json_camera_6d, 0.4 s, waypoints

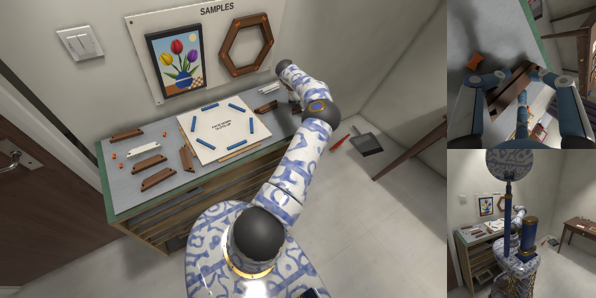R 392 -214 926, 60 38 70, 66 24 -71, 37, tips 0 -29 146, 20 11 144, -24 16 146. Base. Head -28 54. Camera 660, 0 -59 -81
{"arm": {"position": [0.392, -0.214, 0.926], "rotation": [0.439, -0.892, 0.110, 0.665, 0.240, -0.707], "gripper": 0.037, "thumb": [0.000, -0.029, 0.146], "index": [0.020, 0.011, 0.144], "middle": [-0.024, 0.016, 0.146]}, "base": [0.000, 0.000, 0.000], "head": [-0.485, 0.938]}

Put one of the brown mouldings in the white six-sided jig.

{"arm": {"position": [0.392, -0.224, 0.914], "rotation": [0.439, -0.892, 0.110, 0.665, 0.240, -0.708], "gripper": 0.021, "thumb": [0.000, -0.023, 0.145], "index": [0.018, 0.011, 0.144], "middle": [-0.019, 0.010, 0.144]}, "base": [0.000, 0.000, 0.000], "head": [-0.485, 0.938]}
